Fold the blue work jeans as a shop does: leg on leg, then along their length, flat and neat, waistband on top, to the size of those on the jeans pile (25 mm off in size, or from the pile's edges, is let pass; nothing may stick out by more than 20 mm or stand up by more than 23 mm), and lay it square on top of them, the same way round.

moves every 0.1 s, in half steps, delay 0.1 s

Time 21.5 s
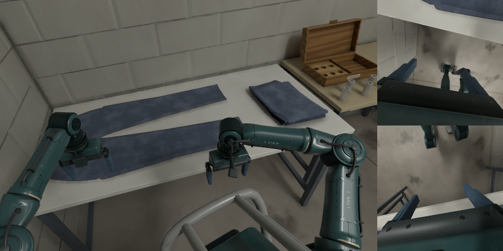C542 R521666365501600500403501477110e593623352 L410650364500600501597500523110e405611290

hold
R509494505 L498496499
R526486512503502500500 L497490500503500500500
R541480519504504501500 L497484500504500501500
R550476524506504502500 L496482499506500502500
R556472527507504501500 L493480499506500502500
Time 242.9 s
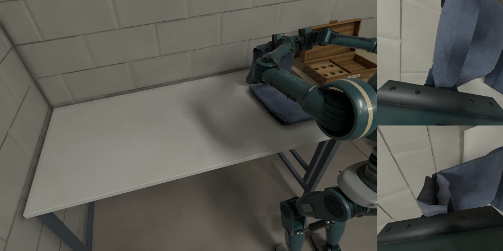C542 R633641570462538585516593466013e719622486 L601641562487537592505593463015e565616450

R510520464 L508518462
R510520464 L511518462
R509520465 L509520465
R512520468 L510520467
R510520467 L510520467
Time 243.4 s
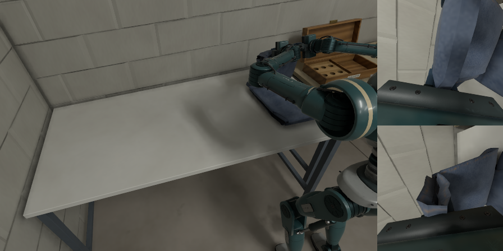C542 R636646561463537585515593466013e725627484 L604647553487537592505593463015e561618447

R509520468e517506496 L509518468
R508518470 L508516470
R509516471 L509516471
R508516472 L509514471
R508514475 L508514472
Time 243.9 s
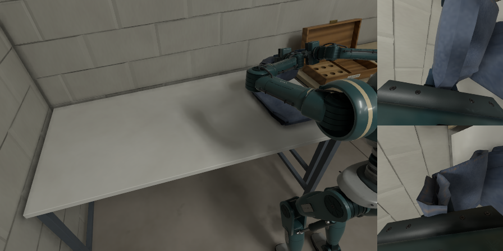C542 R638652553462538585515593466013e730630483 L606652545487537592505593463015e557622445

R507512477 L507512477
R507510480 L507510480
R507508482 L504508483e497500497
R503504490 L502504489
hold
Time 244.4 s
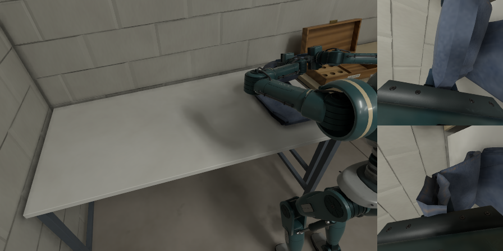C542 R640655547462538585515593466013e733632481 L608655539487537592505593463015e556624444

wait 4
R500498497
hold
hold
R501498498
hold
hold
R502504491 L502504491
R504510483 L506510484
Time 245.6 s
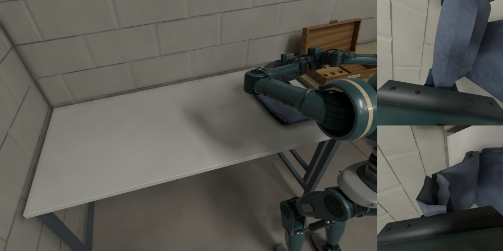C542 R640656546462538585515593466013e734632481 L608656538487537592505593463015e556623444

R505516478 L507516480
R505518478 L505518478
R507520477 L505520475
R509522474 L506522474
R509524471 L509524471
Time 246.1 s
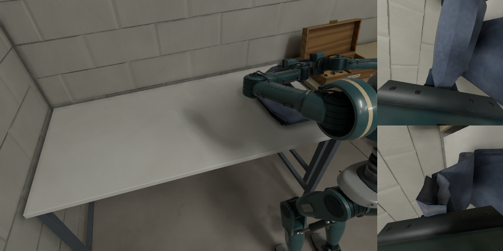C542 R642661540462538585515593466013e736635479 L609661533487537592505593463015e555626442

R509526471 L509526471
R508528470 L508528470
R508530470 L509528468
R509532468 L510530467e498512496
R510532467 L509530468
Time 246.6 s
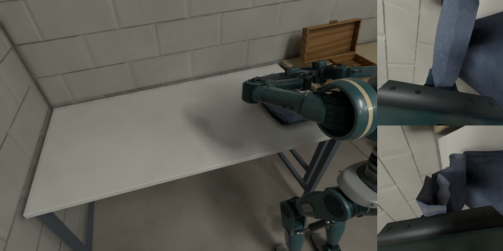C542 R644668532462538585515593466013e739640477 L612669524487537592505593464015e554632440

R512532468 L509530468
R509532468502500501500e508516488 L510534467
R509534468e508516488 L510534467
R509536468e506518487 L510534467
R510536469e506520487 L509534468502500501500
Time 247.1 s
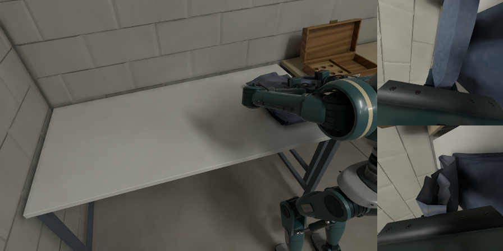C542 R646678524462537585515593466013e741645473 L614678516487537592505593464015e554637439

R509534471501500498500e505522485 L509534468
R508534472503502500500e503522487 L509534471
R508534472 L508534472503500500500
R508534475 L506534474
R507534477 L505532475
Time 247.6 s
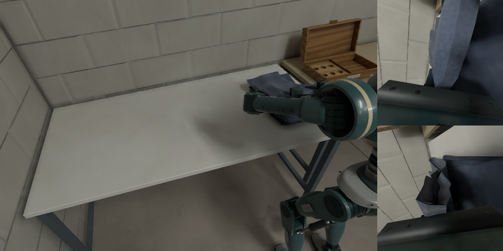C542 R648687516463536586514593467013e742651469 L616687509487535593505594465015e556643437

R507532480 L507530477
R507530480502500501500 L505530478
R506528481 L506528481
R504526483 L506526481
R505524485 L504522483500500500500
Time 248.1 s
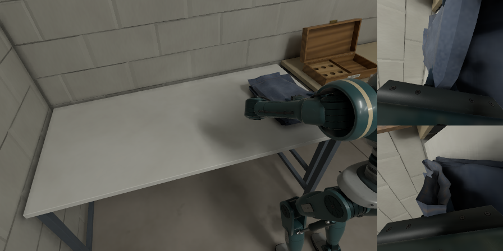C542 R650695511462535586514594468013e743656466 L618695503487535593504594466015e557649434

R503520487 L505518485
L503512490
R500504497
L501508493501500498500
hold
hold
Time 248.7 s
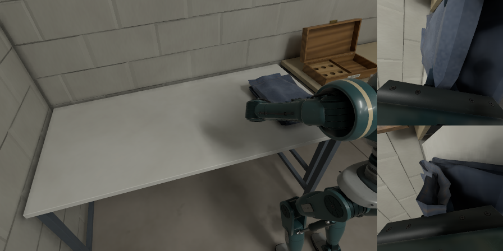C542 R651699509462535586514594468013e743658464 L618698502487534593504594466015e558651434

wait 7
L501506493
R501498496 L502504491
R502496494 L501502490e500496503
R501494493 L503502487e499496502
R501494493 L503500487
R502498491 L503502487
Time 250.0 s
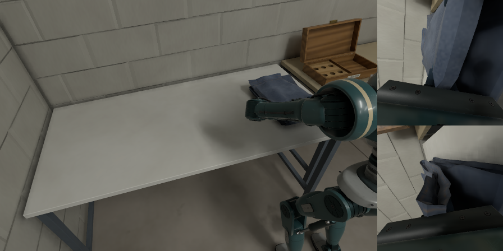C542 R651698508463535586514594468013e743658464 L619698501487534593504594466015e558650434

R502500494 L502500491
R501500496 L502500494
L501500496
hold
hold
hold
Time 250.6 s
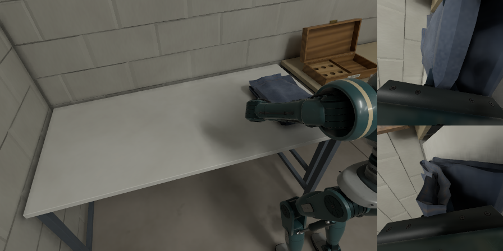C542 R651698507462535586514594468013e744658464 L619698499487533593504594467015e558651433

hold
hold
R500500500
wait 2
R499496502500500500513 L501494498498500499512
R500490503500500500524 L500490500498500499522
R499488504 L500488503
R499488504500500500517 L499488504499502502519
R496486505 L499488504
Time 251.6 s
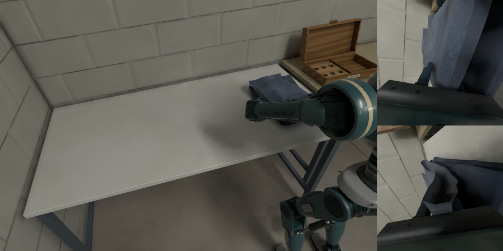C542 R651696508462535586514594468041e744657464 L619696500487534593505594467041e558651434

R499488504 L500492503500500500500
R499492502 L500492503
Re500494506 L500496500
R501500496 L501498496
R502500491 L502500491
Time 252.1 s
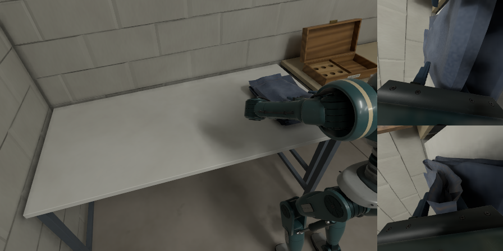C542 R650694508462534586514594468048e744656465 L619694500488534593504594466048e557649434

R505500485 L505500485
R507500480 L506500481
R508502475 L505502475
R506504474 L508504472
R506506471 L509506471
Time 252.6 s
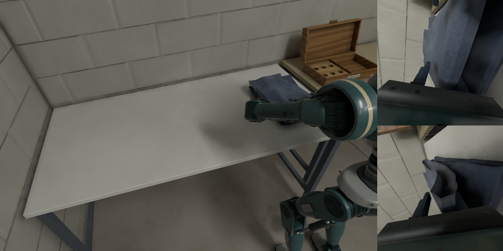C542 R652694503462535586514594468048e745657464 L620694495488534593504594466048e557651433

R508508470 L509506471e504508498
R510506469 L509506468e505508497
R510506467 L509508465e507512495
R510508467 L510510464
R510508467 L511512462
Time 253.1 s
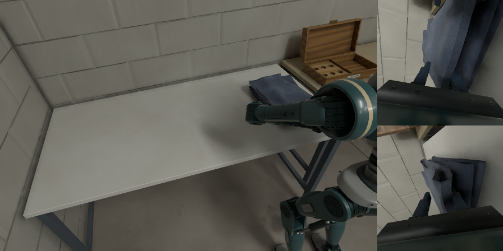C542 R654696495462534586514594468047e747659461 L622695488487533594504595468046e558653432

R510508467 L513512461
R510508464e505504491 L512514458
R511508462e505504491 L512512458
R513508461e506506490 L511512457
R511504465 L511512457
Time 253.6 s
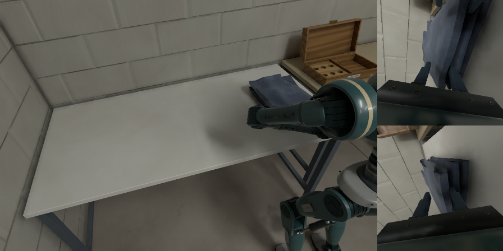C542 R657697486462534586514594469048e748661458 L625697479488532594504595468047e560657430

R508498470 L509500468
R506500474 L508498475
R505500478 L507500480
L503500487
R501500496
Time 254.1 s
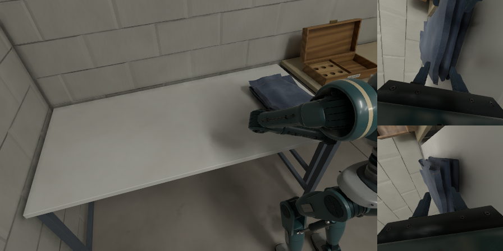C542 R659697479462535586514594468048e750663455 L627698471488534593504594466048e562661428

hold
hold
R500488506501500498500
R501476508
R502468510501498498500
R502466510501498498500
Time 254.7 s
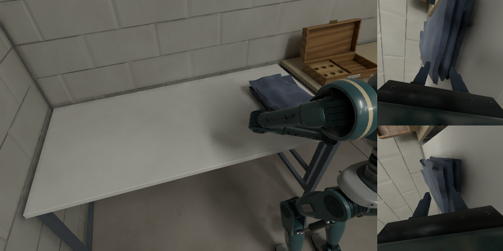C542 R659695479462534586514594469048e750662455 L627697471488534593504594466048e562661428

R500464513
R498464514501500498500
R500466516501498496500e500480518
R500466516502498494500
R497468516503496487500
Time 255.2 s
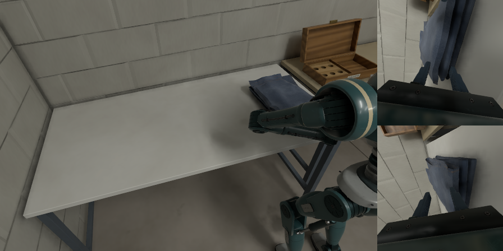C542 R659685483462534586517594470048e751658458 L627697471488534593504594466048e562661428

R496470517503492481500
R493470520504490480500
R493470520505492478500
R493472520505492475500
R493474523505490475500
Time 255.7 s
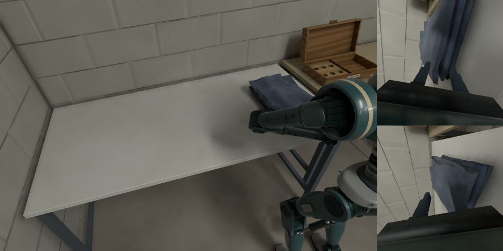C542 R658677488462537585533591475048e750652464 L627697471488534593504594466048e562661428

R492474525505490475500
R492474525505490475500
R491476526504490474500
R491476526504490474500
R491476526505490475500e485464524
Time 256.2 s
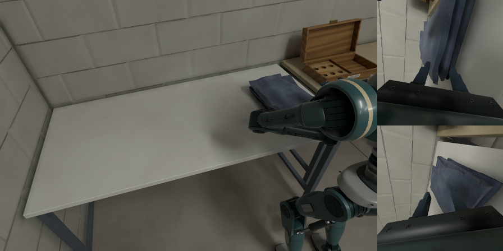C542 R656670495464543583556581483048e748645470 L627697471488534593504594466048e562661428

R491476526505490475500e485462524
R489478525504490474500
R489478525501488474500
R489478525501486474500
R488478524501486474500
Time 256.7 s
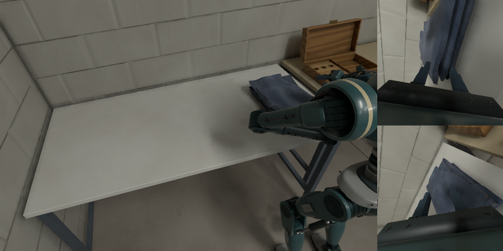C542 R653664502467548581575566492048e744635476 L627697471488534593504594466048e562661428

R485478524499486473500
R483478523498486475500
R483480523498486475500
R483482523498486475500
R482484521500486476500
